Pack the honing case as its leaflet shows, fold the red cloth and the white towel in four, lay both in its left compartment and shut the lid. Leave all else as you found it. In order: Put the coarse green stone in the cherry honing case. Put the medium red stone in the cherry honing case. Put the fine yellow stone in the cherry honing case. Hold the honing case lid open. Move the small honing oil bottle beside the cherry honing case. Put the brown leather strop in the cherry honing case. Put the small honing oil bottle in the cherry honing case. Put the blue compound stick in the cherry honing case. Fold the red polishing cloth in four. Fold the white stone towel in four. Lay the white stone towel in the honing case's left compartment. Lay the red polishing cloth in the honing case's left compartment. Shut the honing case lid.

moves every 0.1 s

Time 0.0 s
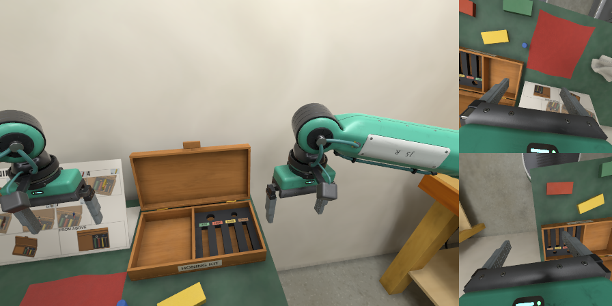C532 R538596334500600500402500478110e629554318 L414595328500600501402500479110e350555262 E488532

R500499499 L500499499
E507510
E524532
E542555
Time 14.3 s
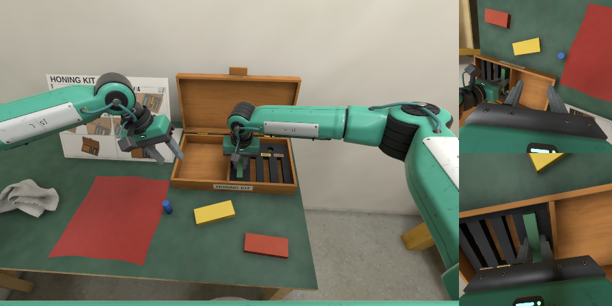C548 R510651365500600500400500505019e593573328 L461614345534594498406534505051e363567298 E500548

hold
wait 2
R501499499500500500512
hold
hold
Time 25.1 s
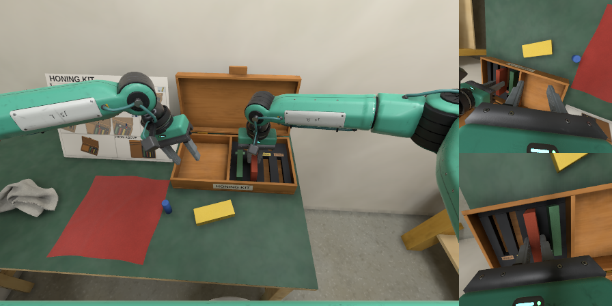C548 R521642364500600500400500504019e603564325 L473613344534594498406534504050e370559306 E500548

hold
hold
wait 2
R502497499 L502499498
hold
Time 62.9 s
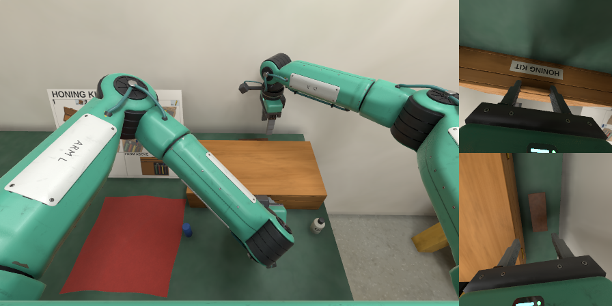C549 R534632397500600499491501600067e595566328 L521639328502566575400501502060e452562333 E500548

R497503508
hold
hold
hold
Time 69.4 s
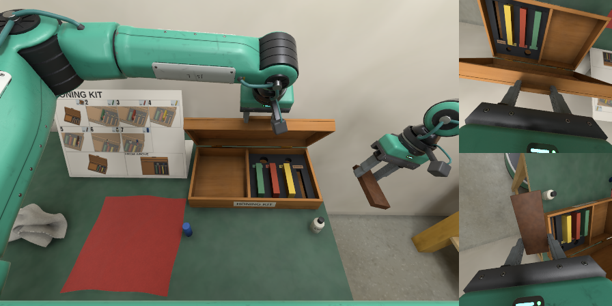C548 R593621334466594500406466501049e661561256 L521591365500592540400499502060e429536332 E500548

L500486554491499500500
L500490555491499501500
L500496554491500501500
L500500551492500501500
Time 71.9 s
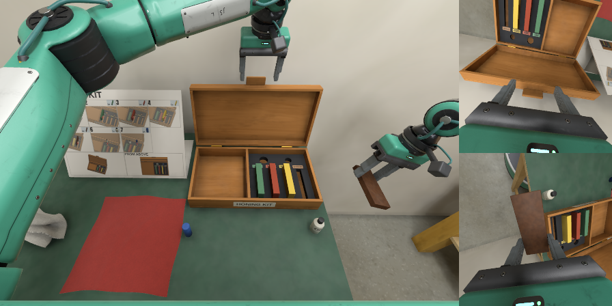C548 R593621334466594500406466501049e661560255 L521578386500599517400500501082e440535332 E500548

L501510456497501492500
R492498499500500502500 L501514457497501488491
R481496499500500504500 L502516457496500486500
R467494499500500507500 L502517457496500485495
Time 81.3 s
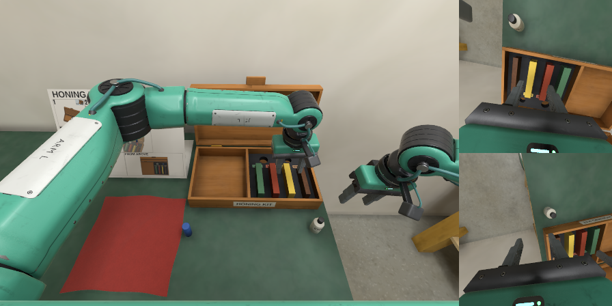C548 R578626318490599510401490500058e660561256 L542627345509600501400509502050e449564334 E500548

R456515487503502490500 L449486486499500494500
R463513488503501492500 L449486484499500493500
R474508491502501494500 L449487484499500493500
R485504494 L448487484499500494500
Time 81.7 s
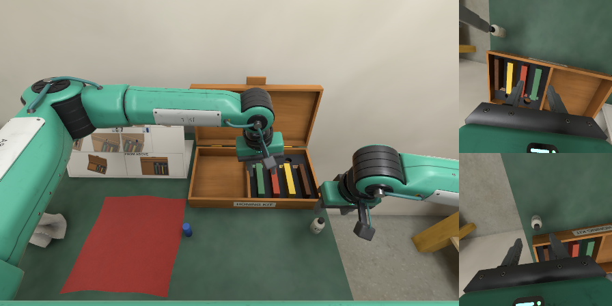C548 R565631313500599513400500502058e653568276 L521621339518598500402518502050e422563333 E500548

R494501497501500499500 L449487485499500494500
R499499498 L450487485500500494500
R500499499500500500500 L449488485500500494500
L449488486499500493500
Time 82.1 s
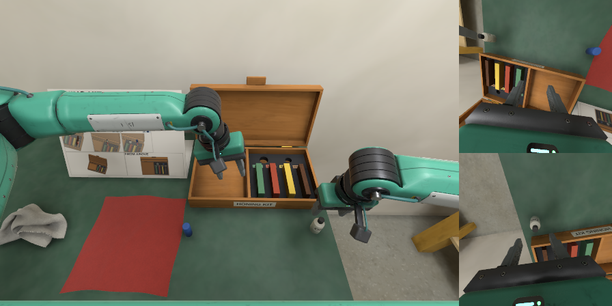C548 R564632313501599514400500502058e652569278 L500616333528596501404528502050e396563325 E500548

L451488486499500494500e444498468
R499499499 L460489488499500495500
L472492491
L484496495500500498500
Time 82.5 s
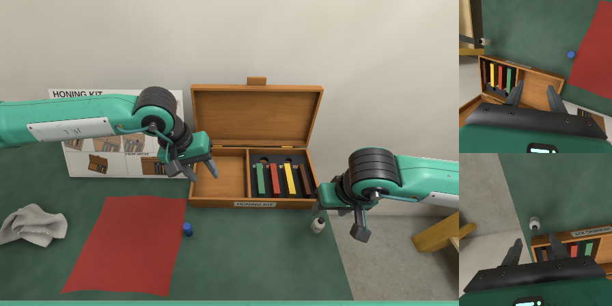C548 R565632314501599514400500502058e653569278 L485612329534594500406534501050e376562313 E500548

L494498498
hold
hold
hold
hold
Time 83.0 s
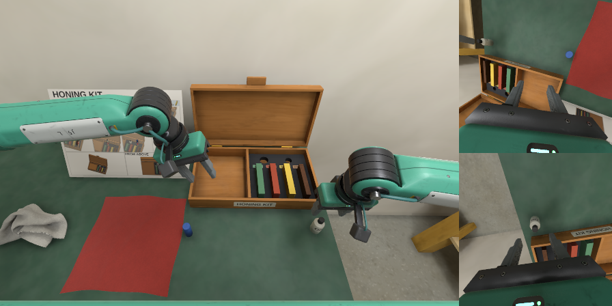C548 R564632313501599514400500502058e652569278 L484612329535594500406535501050e374562311 E500548

hold
hold
R500512499
R500526500
R500537500
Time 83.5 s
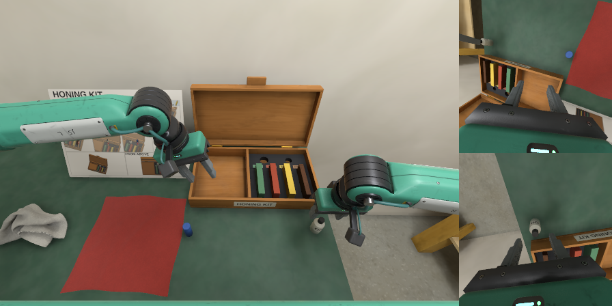C548 R565639314501599514400500502058e652571278 L484612329535594500406535501050e374562311 E500548

R500539500
R500531499
R500519499500500500466
R500509499
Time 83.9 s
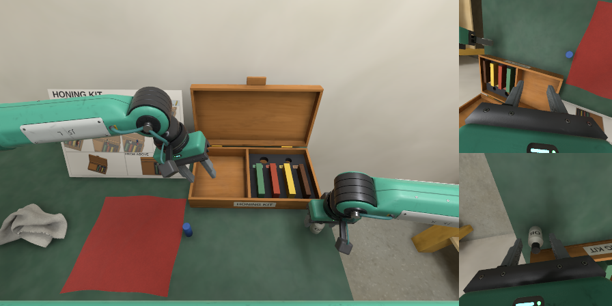C548 R565651314501599513400500502047e651577278 L484612329535594500406535501050e374562311 E500548

hold
hold
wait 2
R499497499500500500495 L500499499
R499490499
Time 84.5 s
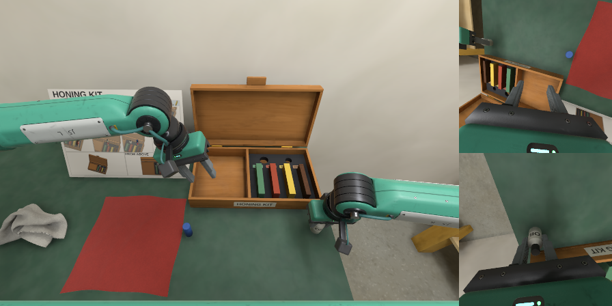C548 R565651314501599513400500502028e651577278 L484612329535594500406535501050e374562311 E500548

R499479499
R500464499e503483501
R499452500e502478503
R495451507
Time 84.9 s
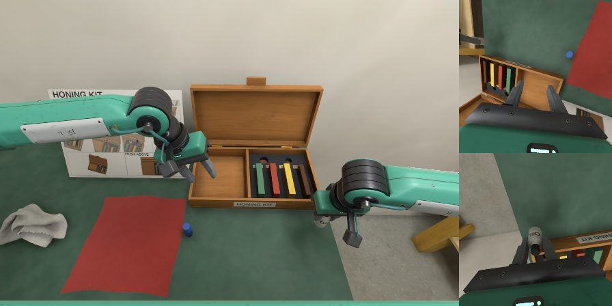C548 R565637314500599514400500502028e652571278 L484612329535594500406535501050e374562311 E500548

R490461516
R483475531
R476487543
R473494549
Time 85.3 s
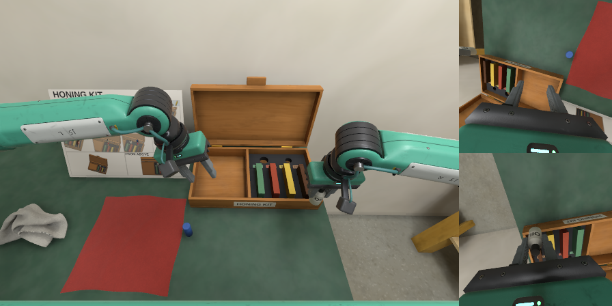C548 R558626326501599513400500502028e646568290 L484612329535594500406535501050e374562311 E500548

R472496551
R472496550e467500538
R473496550e467497535
R473497550
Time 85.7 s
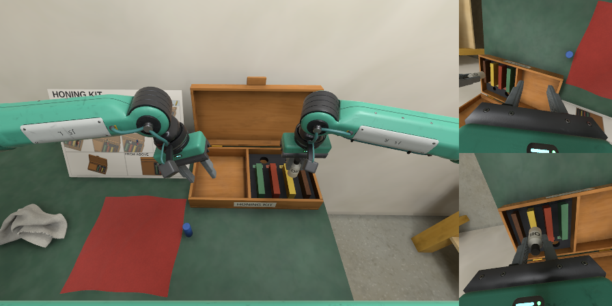C548 R547625348501599513400501502028e632568306 L484612329535594500406535501050e374562311 E500548

R472498551 L500500498
R474504548 L498502496500500502500
R477511543 L495506492501500504500
R483520533 L488516482504500509500
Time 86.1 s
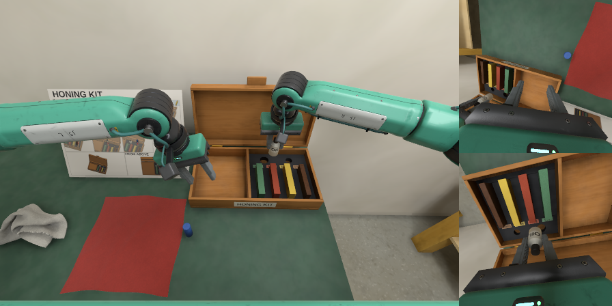C548 R535627369501599512400501502028e617569317 L484613327532595500405532501050e375562311 E500548

R489527522 L481525472506499514500
R495531510 L477530465507499517500
R499529502 L476531464507499518500
R501522499 L481525472506499515500
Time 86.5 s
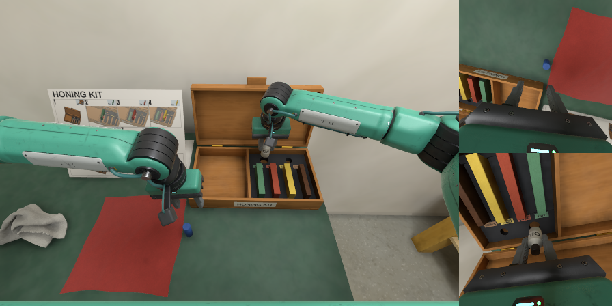C548 R532639375501599513400501502028e612575320 L474626315510599510400510502050e377564313 E500548

R501514499 L488516481504500510500e512503508
R501506499 L494507490502500505500
L498502496
R500499499
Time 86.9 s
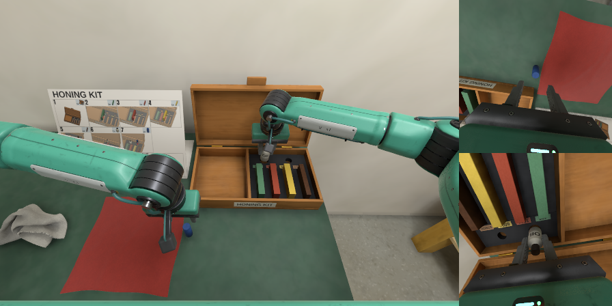C548 R532643375501599513400501502028e611577319 L471630310500599514400500502050e380565315 E500548

hold
L500499499
hold
R501499499
R502499499
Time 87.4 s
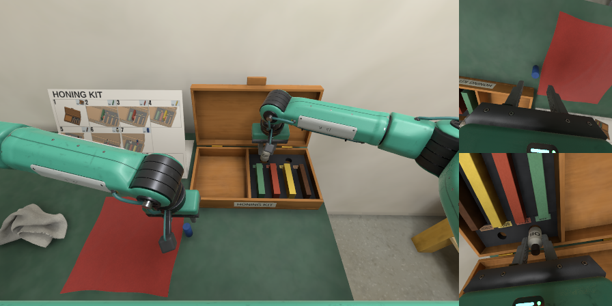C548 R532643375501599513400501502028e611577319 L471630310500599514400500502050e380565315 E500548

hold
hold
hold
R499500500
R499502500
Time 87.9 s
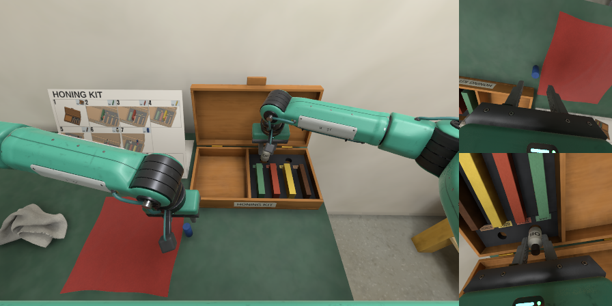C548 R532643375501599513400501502028e611577319 L471630310501599514400500502050e380565315 E500548

R499503500
R500504500
R500504499
R500505499
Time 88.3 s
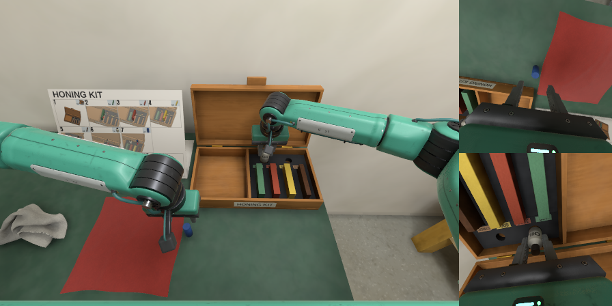C548 R532645375501599513400501502028e611578319 L471630310501599514400500502050e380565315 E500548

R500505499
R500505499
R500504499
R500504499
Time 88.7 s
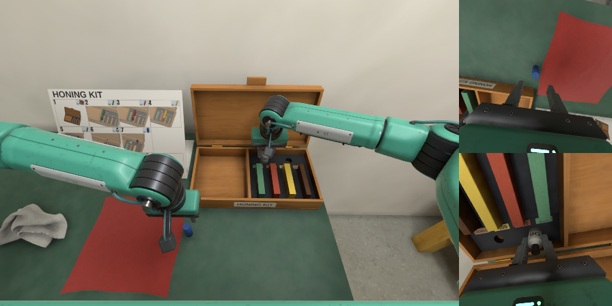C548 R532648375501599513400501502028e611579319 L471630310501599514400500502050e380565315 E500548

R500505499
R500505499
R500505499
R500504499
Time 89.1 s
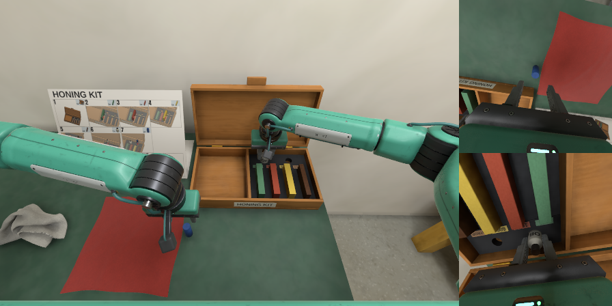C548 R532650375501599513400501502028e610580319 L471630310501599514400500502050e380565315 E500548

R500503499
hold
R500499499
hold
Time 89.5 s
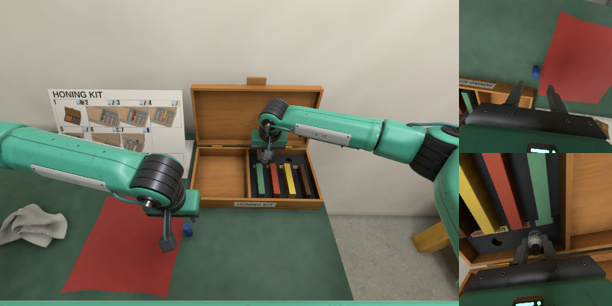C548 R532650376501599513400501502028e610580319 L471630310501599514400500502050e380565315 E500548

hold
hold
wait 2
R500499499500500500516
hold
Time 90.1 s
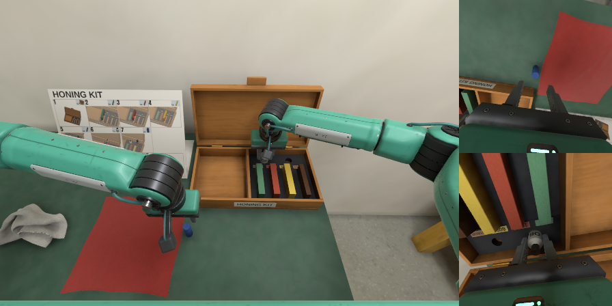C548 R532650375501599513400501502041e610580319 L471630310501599514400500502050e380565315 E500548

hold
hold
R501498498 L500501499
R500487496 L500512501
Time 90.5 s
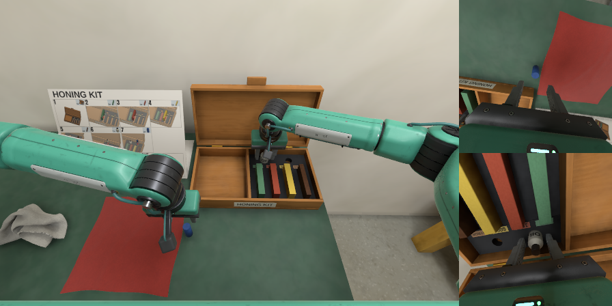C548 R532650375501599513400501502044e610580319 L471631310501599514400500502050e380565315 E500548

R501473494 L501525504
R506462489500500501500 L501536504
R514457482499500502505 L500541502
R527462476499499504500 L501533500
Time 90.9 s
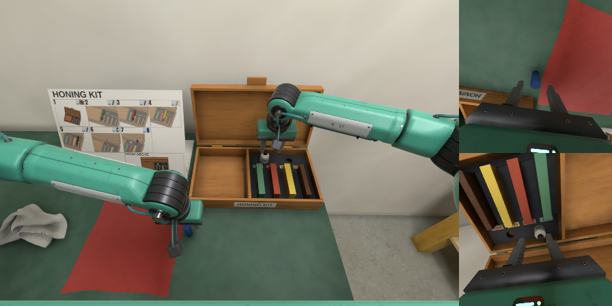C548 R536634370499599513400499501049e616574317 L471647312500599513400500502050e381573314 E500548

R539471471498499506500 L501521499
R547480469497500507500 L501509499
R548485468497500507500
R547488467497499507500
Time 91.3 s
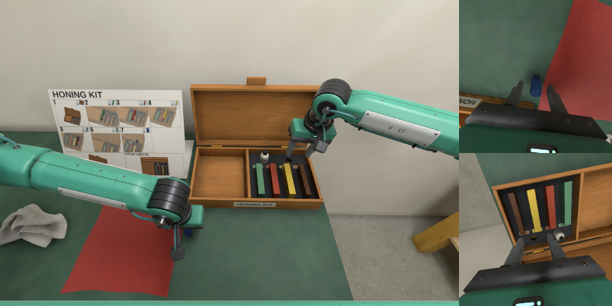C548 R556626357489599510401489501049e636570301 L471651312500599514400500502050e381577314 E500548

R547488467497499507500
R547488468497499507500
R548487468497499507500
R546487468497499507500
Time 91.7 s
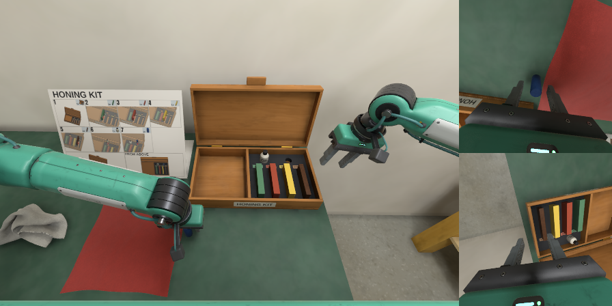C548 R576620344478597506402478500049e653567278 L471651312500599514400500502050e381577314 E500548

R546487467497500507500
R546487468497500507500
R546487469497499507500
R538489474498499506500
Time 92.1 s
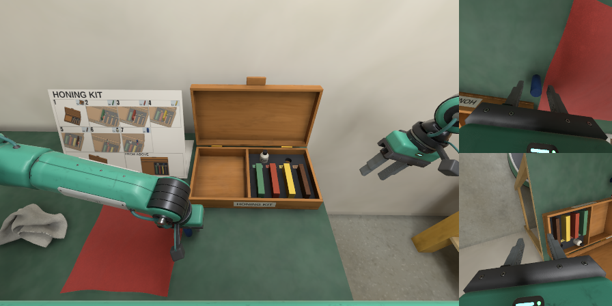C548 R596615331468595502405468500049e661561252 L471651312500599514400500502050e381577314 E500548

R528492480498500504500 L499500499500500500466
R515495488
R505497496 L499500500
hold
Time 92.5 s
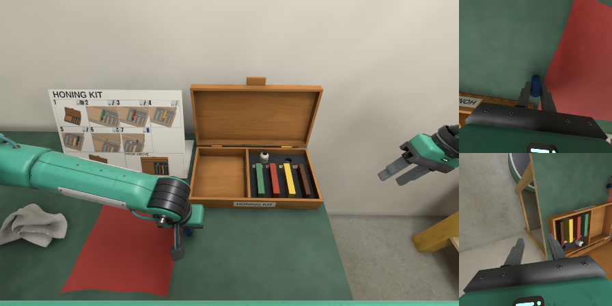C548 R602614327466594501406466501049e663558243 L471651312500599514400500502021e381577314 E500548

R499499500500500500500 L499499500
L499492499500500500494
R499499498 L499481499
L499465499
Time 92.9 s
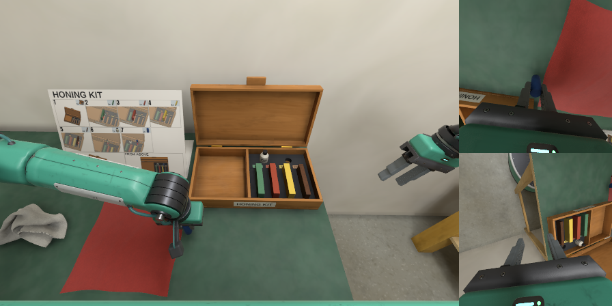C548 R602614327466594500406466501049e663558243 L471645312500599514400500502021e380575314 E500548

L500454500e499472504
L507453505e505469509
L515461511
L527476520
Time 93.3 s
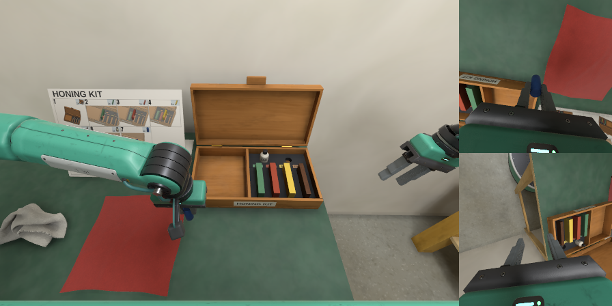C548 R602613327466594501406466501049e663558243 L476627316500599514400500502021e383563318 E500548

L537488528
L543496533
L544498534
L544498533
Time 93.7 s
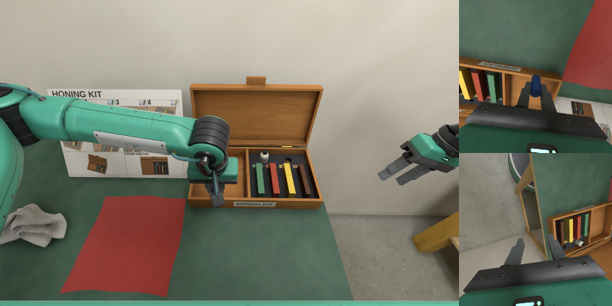C548 R602613327466594500406466501049e663558243 L494625330500599513400500502021e399562327 E500548

L544498533
L545498534
L545498534501499499500
L545498534
